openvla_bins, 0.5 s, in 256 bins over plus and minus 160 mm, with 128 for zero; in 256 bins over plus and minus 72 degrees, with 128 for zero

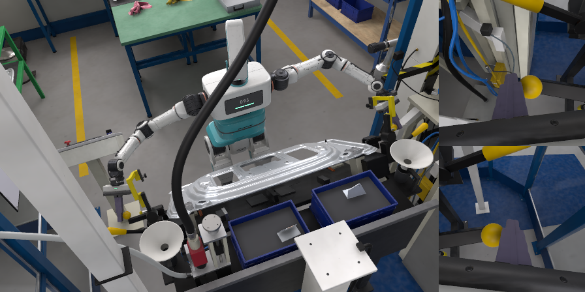R -474 350 1697, 7 100 3, -100 7 6, 0. L 976 -104 1928, 49 86 10, -80 49 -35, 0. Base. Camera 1492, -10 -68 -73

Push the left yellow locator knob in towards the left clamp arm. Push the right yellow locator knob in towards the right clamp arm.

148 122 131 128 128 128 0 108 134 125 128 128 128 0 128 128 128
